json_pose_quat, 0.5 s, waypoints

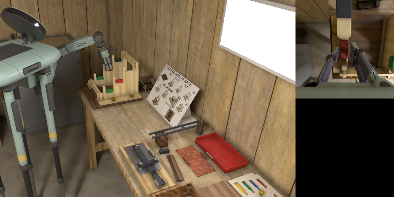R 770 -124 176, 20 -17 -96, -63 -77 1, 33. Base. Camera -982 -1281 1051, 80 37 -48, 44 -90 4
{"arm": {"position": [0.770, -0.124, 0.176], "rotation": [0.048, 0.933, -0.333, 0.124], "gripper": 0.033}, "base": [0.000, 0.000, 0.000]}

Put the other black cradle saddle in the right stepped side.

{"arm": {"position": [0.748, -0.134, 0.226], "rotation": [0.047, 0.934, -0.333, 0.124], "gripper": 0.036}}
